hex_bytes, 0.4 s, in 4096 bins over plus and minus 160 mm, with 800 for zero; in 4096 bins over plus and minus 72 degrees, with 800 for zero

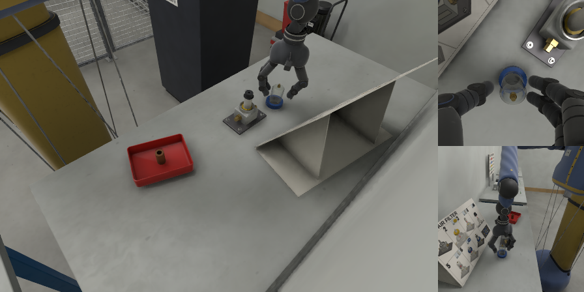R 220 527 663, 0 100 0, -95 0 30, 56, tips 0 -40 176, 15 38 178, -15 38 178. Camera 590, 3 78 62, 100 -4 0

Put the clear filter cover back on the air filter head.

8158017FC800800800A22800800800800800800800800800
